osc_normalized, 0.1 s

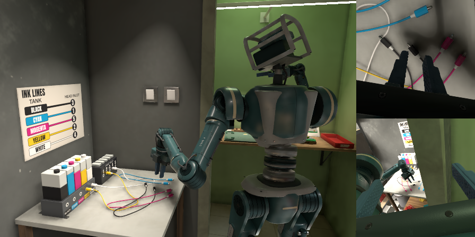R 355 -125 564, -2 99 -14, 100 2 0, 110. L 217 478 86, 14 12 -98, -80 -57 -19, 24. Base. Camera -905 600 570, 97 -18 -18, -19 -98 1

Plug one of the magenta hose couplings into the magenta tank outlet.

[0.000, 0.000, 0.000, 0.000, 0.000, 0.000, -1.00, 0.009, -0.066, 0.006, 0.005, 0.002, -0.177, 0.56, 0.000, 0.000, 0.000]
